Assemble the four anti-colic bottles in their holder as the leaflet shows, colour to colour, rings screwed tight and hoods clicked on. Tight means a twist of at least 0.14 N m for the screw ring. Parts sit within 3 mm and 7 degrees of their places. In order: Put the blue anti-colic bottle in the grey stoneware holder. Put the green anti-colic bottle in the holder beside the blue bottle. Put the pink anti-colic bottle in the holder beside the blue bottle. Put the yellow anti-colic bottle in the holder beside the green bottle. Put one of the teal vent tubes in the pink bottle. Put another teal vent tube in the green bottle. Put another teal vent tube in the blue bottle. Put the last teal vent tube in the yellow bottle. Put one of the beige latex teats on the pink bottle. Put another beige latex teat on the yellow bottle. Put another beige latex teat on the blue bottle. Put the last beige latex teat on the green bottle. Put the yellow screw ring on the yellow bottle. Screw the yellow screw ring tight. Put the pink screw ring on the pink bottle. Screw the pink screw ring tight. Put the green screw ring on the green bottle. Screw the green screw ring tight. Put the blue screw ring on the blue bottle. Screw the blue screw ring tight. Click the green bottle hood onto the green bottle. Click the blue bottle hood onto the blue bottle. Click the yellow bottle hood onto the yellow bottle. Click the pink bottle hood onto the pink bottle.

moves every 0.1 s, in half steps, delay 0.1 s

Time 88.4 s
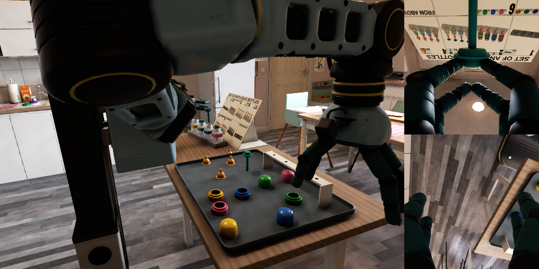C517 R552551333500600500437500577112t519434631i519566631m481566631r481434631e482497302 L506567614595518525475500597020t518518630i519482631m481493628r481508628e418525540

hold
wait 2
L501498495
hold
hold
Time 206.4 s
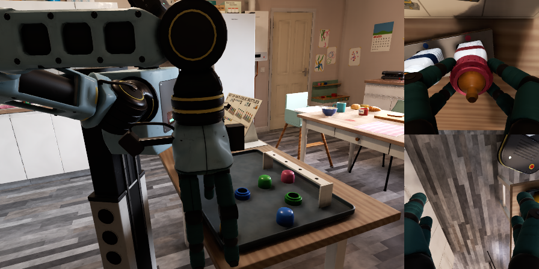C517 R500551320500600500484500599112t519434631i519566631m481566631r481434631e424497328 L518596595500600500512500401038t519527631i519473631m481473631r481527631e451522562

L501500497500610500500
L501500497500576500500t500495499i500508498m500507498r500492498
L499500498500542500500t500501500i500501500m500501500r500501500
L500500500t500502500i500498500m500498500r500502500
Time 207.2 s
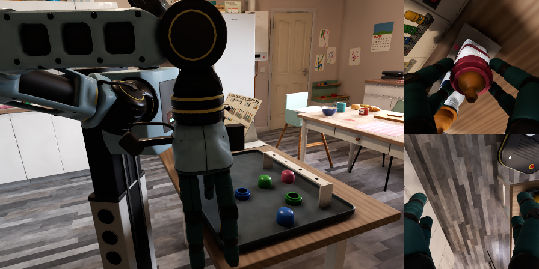C517 R500551320500600500484500599112t519434631i519566631m481566631r481434631e424497328 L518596594500600500450500413050t519533631i519467631m481467631r481533631e451522562

Lr500502500
L499498498500484500500
L499500498500456500500e497506499
L500500500500420500500
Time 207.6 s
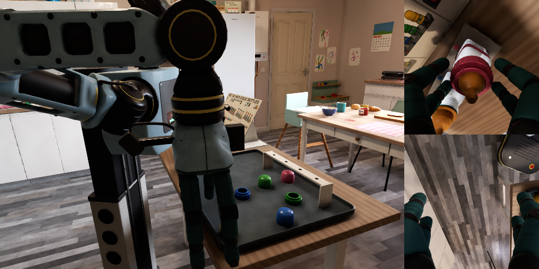C517 R500551320500600500484500599112t519434631i519566631m481566631r481434631e424497328 L518596594500600500454500411056t519536631i519464631m481464631r481537631e451522562

L500500500500388500500
L500498500500368500500e500500500
L499498498500358500500
L499498498500354500500e497506499
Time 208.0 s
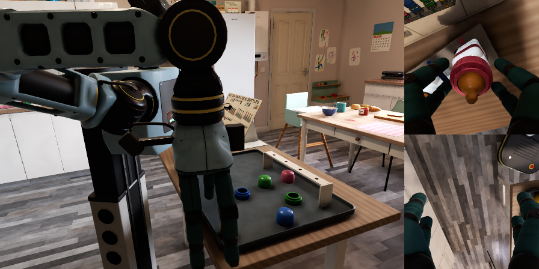C517 R500551320500600500484500599112t519434631i519566631m481566631r481434631e424497328 L518596594500600500514500401056t519536631i519464631m481464631r481536631e451522562

L499500498500352500500
L500500500500352500500
L500500500500352500500e500498500
L500498500500352500500
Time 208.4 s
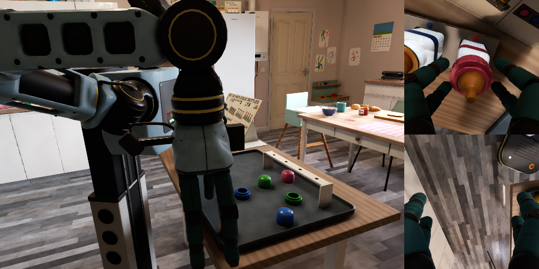C517 R500551320500600500484500599112t519434631i519566631m481566631r481434631e424497328 L518596594500600500583500444056t519536631i519464631m481464631r481536631e452522562

L499498498500352500500e497504499
L499498498500352500500
L499500498500352500500
L500500500500352500500e500498500
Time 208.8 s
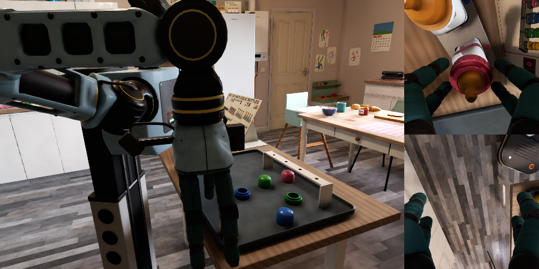C517 R500551320500600500484500599112t519434631i519566631m481566631r481434631e424497328 L518596594500600500597500524056t519536631i519464631m481464631r481536631e451522562

L500500500500352500500
L500498500500352500500e500502500
L500498500498352501500
L499498498498366501500e500502500
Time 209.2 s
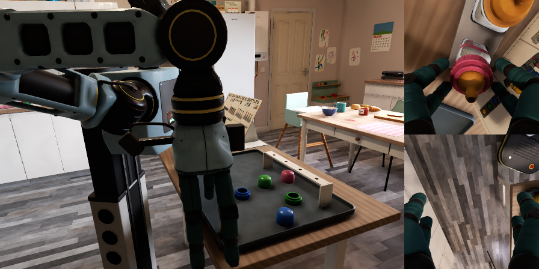C517 R500551320500600500484500599112t519434631i519566631m481566631r481434631e424497328 L518596594500600500547500589056t519536631i519464631m481464631r481536631e451522562

L499500498498390501500
L499500498500424500500t500488500i500512500m500512500r500488500
L500500500500458500500
Lt500488500i500512500m500512500r500488500
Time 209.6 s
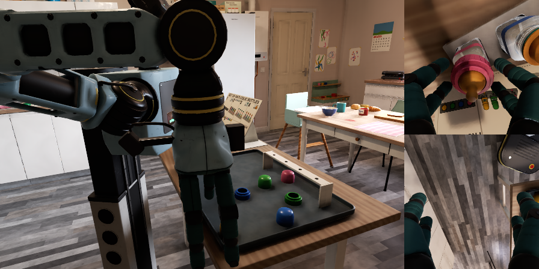C517 R500551320500600500484500599112t519434631i519566631m481566631r481434631e424497328 L518596594500600499489501599046t519531631i519468631m481469631r481532631e451521562

Lt500498500i500502500m500502500r500498500
Lt500497499i500507498m500506498r500494498
Lt500492497i500513496m500513496r500488496
Lt500490497i500517495m500517495r500484495
Lt500492498i500513497m500513497r500488497
L499498498500516500500t500494499i500510498m500510498r500491498
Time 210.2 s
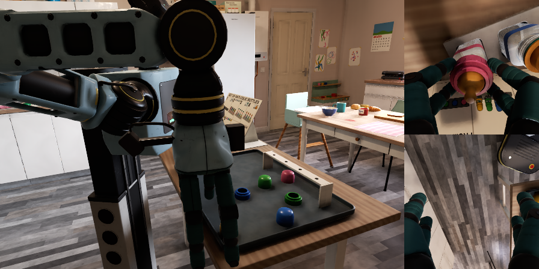C517 R500551320500600500484500599112t519434631i519566631m481566631r481434631e424497328 L518596594500600499485501599037t519527630i519473631m481473631r481527631e452521562

L499498498500546500500
L499500498500580500500e497504499
L500500500500612500500
L500500500502632499500t499493498i500512497m500511497r500489497e497506499
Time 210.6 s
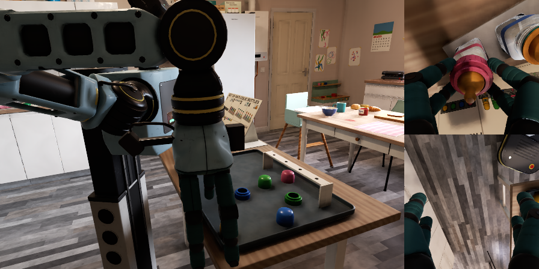C517 R500551320500600500484500599112t519434631i519566631m481566631r481434631e424497328 L518596594500600499513501599038t519527630i519473631m481473631r481527631e452522562

L499500498502642499500t499492498i500514496m500513497r500487497
L499500498502646499500t499491498i500516496m500515496r500485496e497506499
L499500498500648500500i500515496
L500500500500648500500e500504500
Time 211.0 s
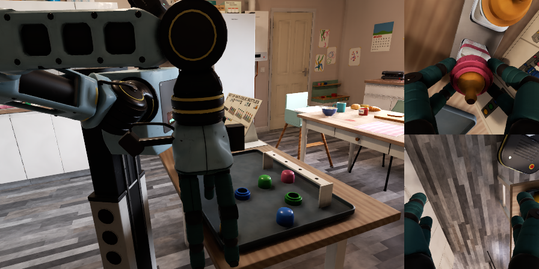C517 R500551320500600500484500599112t519434631i519566631m481566631r481434631e424497328 L518596594500600500580500560037t519527630i519473631m481473631r481527631e452522562

L500500500500648500500
L500500500502648499500e497504499
L500500500502648499500
L499500498499648498500e497506499
